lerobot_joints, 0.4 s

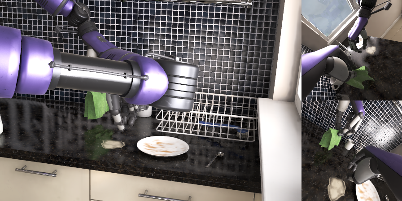R joints 82 9 -95 97 -148 61 -109, 738 201 76, 18 12 -98, 82 53 22, 22, tips 26 58 218, 41 106 219, 11 106 219, -17 70 116, -38 68 104. L joints -42 137 16 97 -7 33 102, 748 424 170, 0 -1 -100, -47 89 -1, 0, tips 25 -65 218, 42 -90 220, 10 -93 220, -18 -75 98, -39 -74 89. Torso joints 506. Camera -12 -1170 614, 52 81 -27, 85 -53 4
{"right_j1.pos": 81.7, "right_j2.pos": 8.8, "right_j3.pos": -95.3, "right_j4.pos": 97.3, "right_j5.pos": -147.7, "right_j6.pos": 61.1, "right_j7.pos": -108.6, "right_grip.pos": 13, "right_thumb_x.pos": 26.5, "right_thumb_y.pos": 57.9, "right_thumb_z.pos": 218.0, "right_index_x.pos": 41.2, "right_index_y.pos": 106.1, "right_index_z.pos": 219.2, "right_middle_x.pos": 10.8, "right_middle_y.pos": 106.5, "right_middle_z.pos": 219.1, "right_ring_x.pos": -17.2, "right_ring_y.pos": 70.3, "right_ring_z.pos": 115.6, "right_little_x.pos": -37.6, "right_little_y.pos": 68.4, "right_little_z.pos": 103.9, "left_j1.pos": -41.8, "left_j2.pos": 137.3, "left_j3.pos": 16.2, "left_j4.pos": 97.5, "left_j5.pos": -6.8, "left_j6.pos": 32.6, "left_j7.pos": 101.8, "left_grip.pos": 0, "left_thumb_x.pos": 25.5, "left_thumb_y.pos": -65.3, "left_thumb_z.pos": 218.0, "left_index_x.pos": 42.3, "left_index_y.pos": -89.7, "left_index_z.pos": 219.6, "left_middle_x.pos": 10.3, "left_middle_y.pos": -92.6, "left_middle_z.pos": 219.5, "left_ring_x.pos": -17.9, "left_ring_y.pos": -74.8, "left_ring_z.pos": 98.0, "left_little_x.pos": -38.6, "left_little_y.pos": -73.7, "left_little_z.pos": 89.0, "t1.pos": 506.4}

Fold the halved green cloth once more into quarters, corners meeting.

{"right_j1.pos": 81.7, "right_j2.pos": 8.9, "right_j3.pos": -95.3, "right_j4.pos": 97.3, "right_j5.pos": -147.7, "right_j6.pos": 61.0, "right_j7.pos": -108.6, "right_grip.pos": 13, "right_thumb_x.pos": 26.5, "right_thumb_y.pos": 58.0, "right_thumb_z.pos": 218.0, "right_index_x.pos": 41.2, "right_index_y.pos": 105.5, "right_index_z.pos": 219.2, "right_middle_x.pos": 10.8, "right_middle_y.pos": 106.6, "right_middle_z.pos": 219.1, "right_ring_x.pos": -17.2, "right_ring_y.pos": 70.4, "right_ring_z.pos": 115.8, "right_little_x.pos": -36.9, "right_little_y.pos": 68.2, "right_little_z.pos": 103.1, "left_j1.pos": -48.8, "left_j2.pos": 125.2, "left_j3.pos": 26.1, "left_j4.pos": 97.8, "left_j5.pos": -3.4, "left_j6.pos": 31.5, "left_j7.pos": 91.7, "left_grip.pos": 0, "left_thumb_x.pos": 28.5, "left_thumb_y.pos": -90.5, "left_thumb_z.pos": 209.9, "left_index_x.pos": 38.8, "left_index_y.pos": -78.7, "left_index_z.pos": 215.8, "left_middle_x.pos": 9.6, "left_middle_y.pos": -81.5, "left_middle_z.pos": 214.3, "left_ring_x.pos": -18.2, "left_ring_y.pos": -75.5, "left_ring_z.pos": 97.5, "left_little_x.pos": -37.6, "left_little_y.pos": -73.0, "left_little_z.pos": 89.3, "t1.pos": 506.2}
